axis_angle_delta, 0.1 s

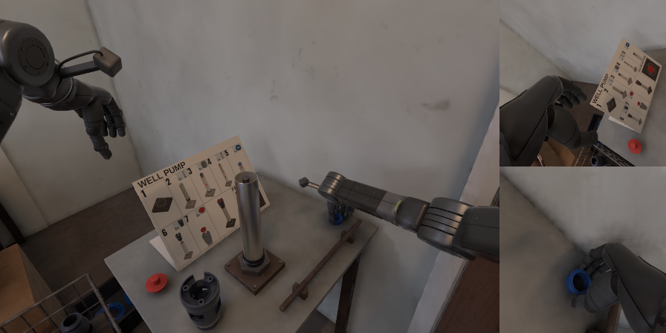R 579 -465 19, 0 0 -100, 43 -90 0, 43, tips 15 17 125, 21 75 126, 4 74 126, -13 73 122, -27 75 109. L 618 128 473, 16 -7 -98, -89 42 -17, 56, tips 15 -11 124, 22 -83 126, 4 -83 126, -12 -83 122, -28 -85 110. Base. Camera 76 119 665, 77 -40 -50, -50 -86 -7

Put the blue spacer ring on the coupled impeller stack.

right gripper: 2.7; thumb: 0.1 0.7 -0.1; index: 0.0 -0.4 -0.1; middle: 0.0 -0.1 -0.1; ring: 0.0 -0.3 0.0; little: 0.0 -0.3 0.0
left position: 0.0 0.0 0.0; rotation: -0.86 -0.51 -0.06 0.1; gripper: 5.6; thumb: 0.0 0.0 0.0; index: 0.0 0.0 0.0; middle: 0.0 -0.1 0.0; ring: 0.0 0.0 0.0; little: 0.0 0.0 0.0
base: 0.0 0.0 0.0
